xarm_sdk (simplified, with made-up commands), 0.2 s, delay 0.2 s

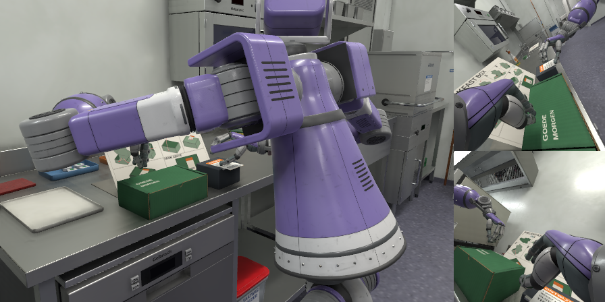R 409 -175 1021, 47 63 -62, 62 26 74, 33, tips 15 23 124, 21 70 125, 4 71 125, -12 70 122. L 482 78 1037, 6 -17 -98, -34 92 -18, 0, tips 15 -41 124, 21 -52 126, 4 -50 125, -13 -51 121. Base. Camera -368 671 1344, 64 -73 -26, -75 -66 1
right.set_servo_cartesian([408.8, -175.2, 1021.2, 129.9, -15.6, 130.7])
right.set_gripper_position(290)
right.move_thumb(15.5, 22.8, 124.5)
right.move_index(20.9, 70.0, 125.4)
right.move_middle(4.0, 71.2, 125.1)
right.move_ring(-12.4, 70.2, 121.8)
left.set_servo_cartesian([482.2, 77.7, 1036.7, -169.8, -0.1, -159.9])
left.set_gripper_position(0)
left.move_thumb(15.0, -41.1, 124.3)
left.move_index(21.3, -51.8, 125.7)
left.move_middle(4.0, -49.7, 125.5)
left.move_ring(-12.9, -50.7, 121.5)
base.move(0.0, 0.0, 0.0)

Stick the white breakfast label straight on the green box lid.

right.set_servo_cartesian([363.2, -223.4, 1029.6, 117.1, -12.5, 121.3])
right.set_gripper_position(239)
right.move_thumb(15.5, 26.0, 124.5)
right.move_index(20.9, 66.8, 125.4)
right.move_middle(4.0, 69.2, 125.1)
right.move_ring(-12.4, 68.4, 121.8)
left.set_servo_cartesian([482.1, 77.7, 1036.6, -169.9, -0.1, -159.9])
left.move_thumb(15.2, -43.3, 123.3)
left.move_index(21.0, -49.3, 124.9)
left.move_middle(4.1, -49.1, 125.3)
left.move_ring(-12.9, -50.6, 121.5)
